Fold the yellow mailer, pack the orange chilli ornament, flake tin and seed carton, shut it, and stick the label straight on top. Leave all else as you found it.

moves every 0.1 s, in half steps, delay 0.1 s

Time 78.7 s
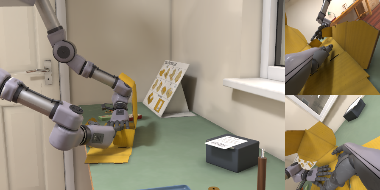C509 R466577541501507600597522497069t515489623i526601625m505544575r489540566l473538560e382515489 L471606595501597476502523597030t556396574i530357597m505346601r480356597l456379587e416511615

R498508501499500491500t500504501i500497501
R501506502501500497500t500505501i500497501 Lr501504505
Rt498506501i499497500
R501504502501500502500t498506501i500497500m500500499l500500499
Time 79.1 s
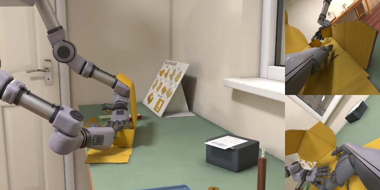C509 R467578541501507600598517497062t518493624i525598626m505544575r489540566l473538560e385515488 L471606595501597477502523597030t556396574i530357597m505346601r480355598l456379587e416511615

R501504502499500503500t498511502i500491501m500500497r500500497l500500498 Lr501504504
Rt498518502i499485501l500500497 Li498512511r501504504
R501504502499500503500t498517501i499486501m500500497r500500497 Lr501504504
R501504502t498512500i500490500m500500497r500500497l500500497 Lr501504504
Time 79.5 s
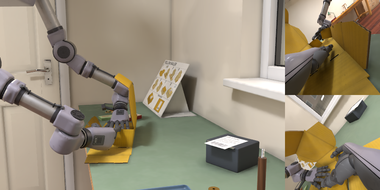C509 R467578541501507600598518497043t518507627i524585627m505544572r489540564l473538558e385515488 L471606595501597476502523597030t556396574i530357597m505346601r480355598l456379587e416511615

Rt498508499i500494499m500500497r500500497 Lr501504504
R501502502t498508498i500492498m500500497r500500497l500500498 Lr501504504
R501504502501500502500t498505498i500495498r500500499 Li498512512r501504505
Rt498498499i501502499m500500502r500500502l500500501 Lr501504505
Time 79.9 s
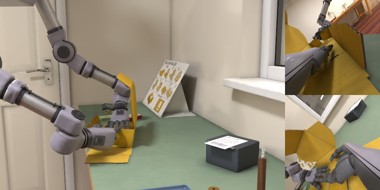C509 R468578541501507600598519497026t517519625i523574626m505544568r489540560l473538555e385515488 L471606595501597477502523597030t556396574i530357597m505345600r480356597l456379587e416511615

R501502502t498496500i501504500m500500505r500500505l500500504 Lr501504505
R501504502t498492500i501509501m500500506r500500506l500500505 Lr501504505
R504504502t498497499i501505500r500500504l500500503
R504506502499500503500t498496499i501508500 Lr501504504
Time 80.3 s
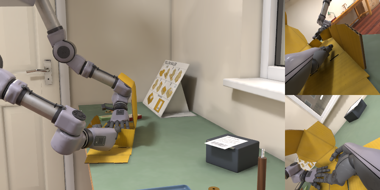C509 R468578541501506600598520498029t517515625i523574626m505544573r489540565l473537559e386515488 L471606595501597477502523597030t556396574i530357597m505345600r480355598l456379587e416511615

Rt497501499i500506500 Lr501503503
R503508501i501508501 Lr501503503
Rt498504500i500504500 Lr501504504
R503508501t499505500i500499500m500500499r500500499 Lr501504504
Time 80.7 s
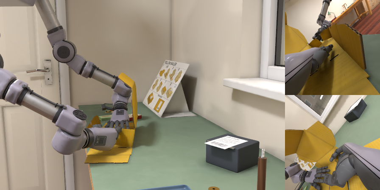C509 R469578541501507600598520498028t516514624i523571625m505544574r489540566l473537559e387515489 L471606595501597477502523597030t556396574i530357597m505345600r480355597l456379587e416511615

R503510501t499511499i499492498m500500497r500500497l500500498 Lr501504504
Rt500516498i499488497 Lr501504504
R503506501t500517497i499488497m500500497r500500497l500500497
R501504502500500500500t499513497m500500497r500500497 Lr501504505
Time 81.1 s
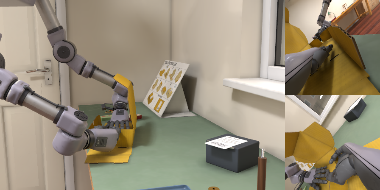C509 R469579541501507600598520498010t517527623i522560623m505544572r489540563l473538558e388515489 L471606595501597477502523597030t556396574i530357597m505345600r480356597l456379587e416511615

R502504503t499510498i499493499m500500497l500500498 Lr501505505
R502504503t499504499i500499500m500500497r500500497l500500498 Lr501504505
Rt500504500i500497500m500500497r500500497l500500498 Lr501504505
R501502502501500497500t499501501i500500501m500500497l500500498 Lr501504505
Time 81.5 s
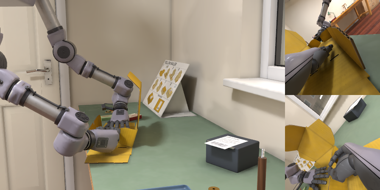C509 R470580541501507600598520497000t516538621i521553621m505544568r489540560l473538555e389515489 L471606595501597477502523597030t556396574i530357597m505345600r480355597l456379587e416511615

R501504502t500504499i500495499m500500497r500501497l500501498 Lr501504505
R501504502501500497500t499492503i501510504m500499507r500500507l500500505 Lr501504504
R499504503501500497500t499493503i501509504m500500509r500500508l500500506 Lr501503503l500499498
R501504502500500496500t499497502i501505502m500500507r500500507l500500505 Lr501503503
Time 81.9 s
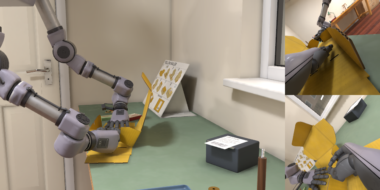C509 R471580541501507600598518497000t517537622i521556624m505543569r489540561l473538556e390515489 L471606595501597477502523597030t556396574i530357597m505346600r480355598l456379587e416511615

R499504503500500496500t499506499i500493498m500501499r500501500l500501499 Li498513511r501504504
R499504503500500496500t500514495i499485494m500500497r500500497 Lr501504504l499497497
R499504503499500494500t500514495m500500497r500500497 Lr501504504
R502504503500500493500i499491496m500500497r500500497l500500498 Li498514512r501504504
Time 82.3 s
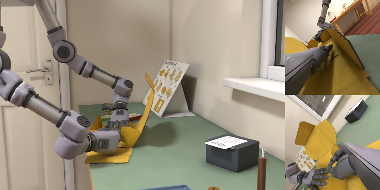C509 R471581541502507600599515497000t517541622i521551623m505544571r489540563l473538557e392516489 L471606595501597477502523597030t556396574i530357597m505346600r480356597l456378586e416511615

R499504503501500495500t500506498i500495498m500500497r500500497l500500498 Lr501504504
R499504503t499493503i501507503m500500504r500500504l500499503 Lr501504505l500501501
R498506504501500502500t499496503i500503503 Lr501504505
R496508505503500505500t498498502m500500505 Li498513513r501504505
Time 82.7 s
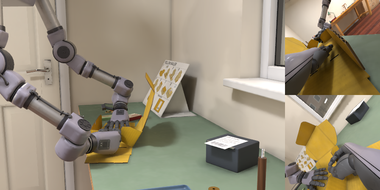C509 R472581541502507600599512497000t517541623i521554624m505543571r489540563l473538557e394516489 L471606595501597477502523597029t556396574i530358597m505346601r480356598l456377585e416511615

R492510507503500510500t498501501i500498501 Lr501504504
R490510506506502513500t498502501i500495500 Li498514513r501504504
R488512507506502513500t498498500 Li498512512r501504504
R485514507506500513500t498506498i499489496m500500499r500500499l500500499 Lr501504504
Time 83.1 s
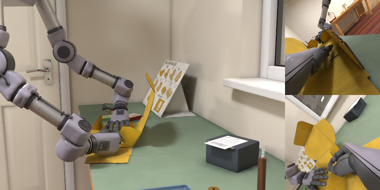C509 R471582541502504600598518497000t517543624i521554627m505544574r489540566l473537559e395516489 L471606595501597476502523597030t556396574i530357597m505346601r480356598l456378586e416511615

R485514507504500511500t499514495i498482493m500500497r500500497l500500497 Lr501503504
Rt500517494i499481491 Lr501503504
R483514506m500500497r500500497 Lr501503504
Ri498481491m500500497r500500497l500500498 Lr501504504
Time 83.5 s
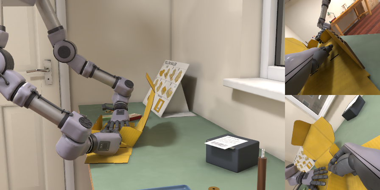C509 R472582542502505600598522497000t517543624i521551626m505544571r489540563l473537557e393516490 L471606595501597476503524597030t556396574i530357597m505346601r480355598l456378586e416511616

Rm500500497l500500498 Lr501503503
R483504506t499510496i499488495 Lr501503503
R484486505t497484503i501514503m500500502r500500502l500500501 Lr501503504
R486470504t498453502i504542502m500500505r500500504l500501503 Lr501503504
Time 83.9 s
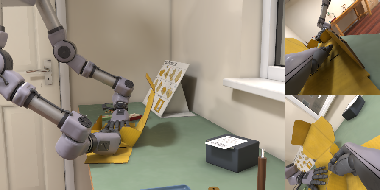C509 R471582542501505600597523498000t517545624i521553626m505544568r489540561l473537555e393516490 L471606595501597476503524597030t556396574i530357597m505346601r480355597l456378586e416511616

R492458502t498447500i504549499m500500506r500500505l500500505 Lr501504504
R495456503t499447492i504540495 Lr501502502
R499454503t500474494i502520495 Li498512511r501502502
R499464503t500492497 Lr501503504
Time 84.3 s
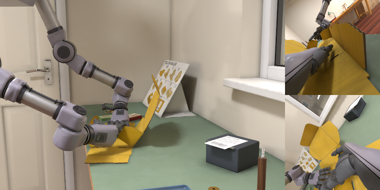C509 R470574542502502600597524498068t515488623i525600626m505543574r489540566l473538560e385515489 L471606595501597477502523597030t556396574i530357597m505346600r480355597l456378586e416511615

Rt500502501i501504499 Lr501504504
Lr501504504
R498500501t500503501 Lr501503503
Lr501503504
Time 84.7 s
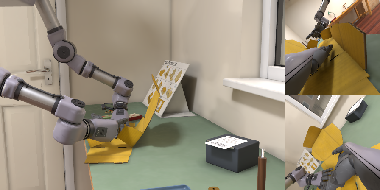C509 R470570542502502600597524498073t515486622i526605625m505544574r489540566l473537560e381514489 L471606595501597477502523597030t556396574i530357597m505346601r480355597l456378586e416511615

Lr501503504
R508500498497500490500i500499500 Lr501504504
R525500487491498473500 Lr501503503
R531498486489498467500 Lr501503503
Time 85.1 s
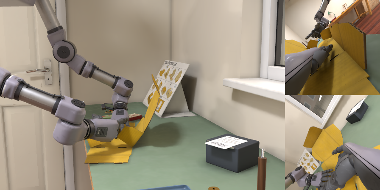C509 R471570541502503600598519497071t515488623i526604625m505544574r489540566l473537560e382514488 L471606595501597477502523597030t556396574i530357597m505346600r480355597l456378586e416511615

R519498493 Lr501503503
Lr501503504
Lr501503504
Lr501504504
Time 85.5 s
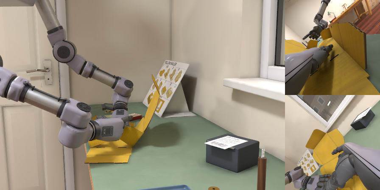C509 R474570539502507600600507498071t515488623i526604625m505544574r489540566l473537560e387515486 L471606595501597477502523597030t556396574i530357597m505345600r480355597l456378586e416511615

Lr501503503
Lr501503503
Lr501503503
Lr501503504
R498500501 Lr501503504
Lr501504504
Lr501504503
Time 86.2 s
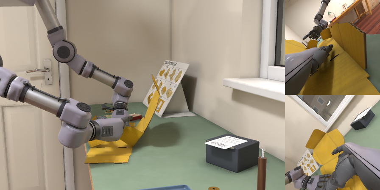C509 R474570539502507600600507498071t515488623i526604625m505544574r489540566l473537560e387515486 L471606595501597477502523597030t556396574i530357597m505345600r480355597l456378586e416511615

Lr501504503
Lr501504504
Li498512512r501502503
Lr501502503
Lr501503504
R499504503 Li498512512r501504505
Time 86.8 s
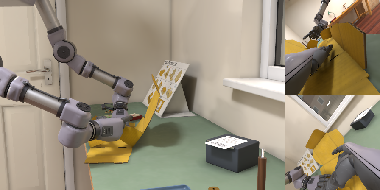C509 R474570539502507600600507498071t515488623i526604625m505544574r489540566l473537560e387515486 L471606595501597477502523597030t556396574i530357597m505345600r480355597l456378586e416511615

R507518508500500504500 Lr501504504
R512530512500500507500t500503501i500497501 Lr501504504
R507530512502500511500t500500501i500501500 Li498511511r501504504
R494524506500500512500t500503501i500498501 Li498511511r501504505
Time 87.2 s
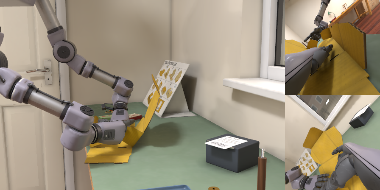C509 R476574540502507600599510498069t515489623i526603625m505544574r489540566l473537560e390515487 L471606595501597477502523597030t556396574i530357597m505345600r480356597l456378586e416511615

R481516504t500499500i500501500 Lr501504505
R478510502499500498500t500502501i500498501 Lr501504505
R482512501500500488500i500498501 Lr501504504
R491512501500500484500t500503501 Lr501504504
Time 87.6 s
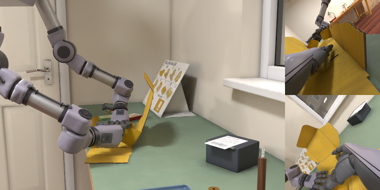C509 R473576541502507600599512498068t515490624i526603625m505544574r489540566l473537560e390515488 L471606595501597477502523597030t556396574i530357597m505345600r480355598l456378586e416511615

R497510502500500488500i500498501 Li498511510r501504504
Rt500507502i500495501m500500499r500500499l500500499 Lr501504504
Rt498513502i499489502m500500497r500500497l500500497 Lr501504504
Rt498518503i499484503 Li498511511r501503504
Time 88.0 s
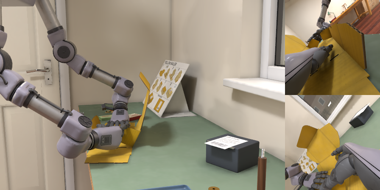C509 R473577541502507600600505498060t517495625i525598627m505544574r489540566l473538559e393516488 L471606595501597477502523597030t556396574i530357597m505345600r480356597l456378586e416511615

Rt498515502i499486502m500500497r500500497 Li498511511r501504505
Rt499510501m500500497r500500497l500500498 Li498511511r501504505
R498504504m500500497l500500498 Lr501504505
Rm500500497r500500497l500500498 Lr501504505
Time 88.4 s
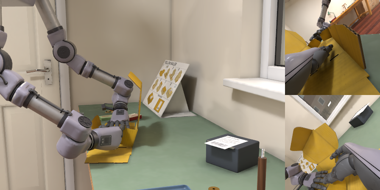C509 R473578541502507600600505498036t516512628i524582629m505544570r489541561l473538556e393516488 L471606595501597477502523597030t556396574i530357597m505345600r480355598l456378586e416511615

Rm500500497r500501497l500500498 Lr501503504
Rm500500497l500501498 Lr501505505
R498504501m500500497r500501497l500501498 Lr502506506
Rm500500497l500501498 Lr502506506
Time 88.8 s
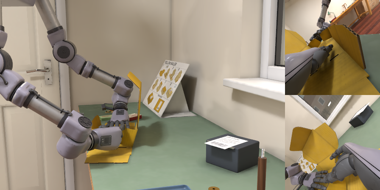C509 R473578541502507600600505498035t516513628i524582629m505544566r488541558l473538554e393516488 L471606595501597477502523597030t556396574i530357597m505345600r480355598l456378586e416511615

R497504502r500501498l500501498 Lr501503503
Rt499500499m500501498 Lr501504504
R497506502r500501499l500501499 Lr501504504
Rl500501499 Lr501504504
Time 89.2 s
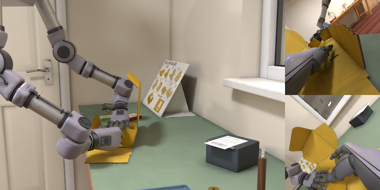C509 R473578541502507600600505498033t516514627i524581629m505544563r488542556l472539552e393516488 L471606595501597477502523597030t556396574i530357597m505345600r480355597l456378586e416511615

Rt499499499i500499499 Lr501504504
R495506503t499500499 Lr501504504
Lr501504504
Rt499514496i499483494 Lr501504505
R497508502t499517496i499482495 Lr501505505
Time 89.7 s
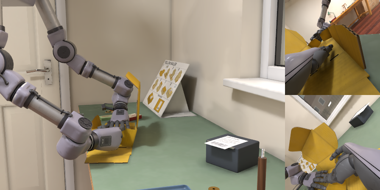C509 R472578541502507600600505498030t517516626i523578628m505545563r488543556l472540551e394516488 L471606595501597477502523597030t556396574i530357597m505345600r480356597l456378586e416511615

R497508502t498511497i499490496 Lr501505505
Rt499502499r500500501l500500501 Li498512512r501504505
R497504502t499495501i501506502m500499505r500498504l500499504 Lr501505506
R497504502501500502500t499494501i501507502m500501507r500497507l501497506 Lr501505506
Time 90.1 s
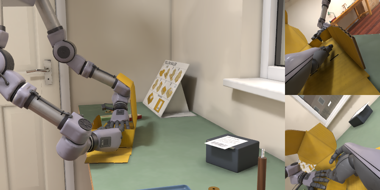C509 R472579541502507600600505498009t517530623i522563623m505545563r488543556l472540551e394516488 L471606595501597477502523597030t556396574i530357597m505345600r480356597l456378586e416511615

R497506502t498494501m500499510r500499506l500499505 Lr501504505
R497506502499500503500t498498501i500503501r500499507l500499505 Lr501504505
R497508502t498504500i500497500m500499503r500500503 Li498512511r501504504
Rt499510498i499492498m500500498r500500499l500500499 Lr501505505
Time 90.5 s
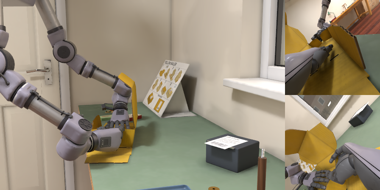C509 R472579541502507600600506498013t517526624i522566625m505544573r489541563l473538557e394516488 L471606595501597477502523597030t556396574i530357597m505345600r480355598l456378586e416511615

R497508502t500516496i499487496m500500497 Li498512511r501505505
R497508502t500514496i499489496m500500497r500500497 Li498512511r501504504
R498506504501500502500m500500497r500500497l500500498 Lr501504504
R498504504500500504500t500505499i500495499m500500497l500500498 Lr501504504
